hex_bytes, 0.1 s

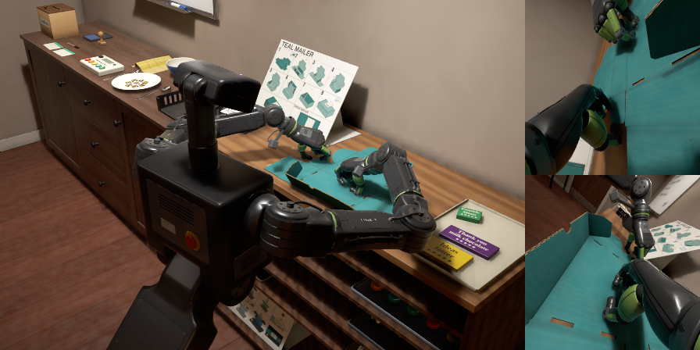R 251 875 1427, -11 98 18, -59 -21 78, 13, tips 17 26 104, 18 65 108, 6 43 75, -9 40 66, -21 39 60. L 177 876 1613, 28 91 29, -92 17 35, 14, tips 15 -25 108, 18 -65 108, 6 -43 74, -10 -40 66, -22 -39 59. Base. Camera 878, 0 50 87, 100 1 0

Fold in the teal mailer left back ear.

800800800800800800CF38008008008008008008008008008008008008008008007F27FF7F4800800800FFF80F7E87EF8008008008008008008008008008008008008008007FD
